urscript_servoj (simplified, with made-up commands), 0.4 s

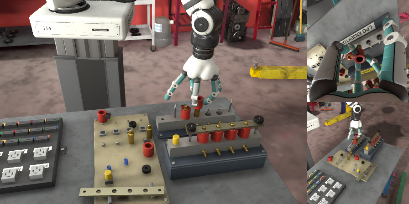R joints -61 39 103 0 37 41, 318 466 968, 0 0 -100, 94 34 0, 39, tips 0 -26 147, 90 -29 145, 16 22 146, -17 23 146, -91 -30 145. Torso joints 804. Camera 1068 368 1477, -81 -5 -58, -6 100 1
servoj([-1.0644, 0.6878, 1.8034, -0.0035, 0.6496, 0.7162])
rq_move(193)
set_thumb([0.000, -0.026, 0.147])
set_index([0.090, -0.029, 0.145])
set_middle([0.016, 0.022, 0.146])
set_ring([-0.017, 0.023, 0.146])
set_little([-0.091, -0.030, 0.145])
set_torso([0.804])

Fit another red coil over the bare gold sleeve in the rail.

servoj([-1.0641, 0.7232, 1.7959, -0.0036, 0.6209, 0.7162])
rq_move(217)
set_thumb([0.000, -0.018, 0.143])
set_middle([0.011, 0.017, 0.144])
set_ring([-0.011, 0.016, 0.142])
